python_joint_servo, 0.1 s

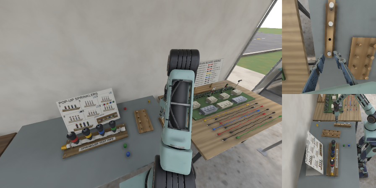R joints 30 40 -4 105 5 35 -49, 442 -267 91, 1 0 -100, -21 98 0, 38. Torso joints 406. Base. Camera 1 106 755, 74 -27 -62, -34 -94 0
arm.servo_j([0.522, 0.696, -0.069, 1.827, 0.086, 0.611, -0.853])
arm.gripper.move(0.038)
torso.move(0.406)
base.move(0.000, 0.000, 0.000)

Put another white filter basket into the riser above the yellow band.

arm.servo_j([0.524, 0.708, -0.068, 1.829, 0.087, 0.597, -0.854])
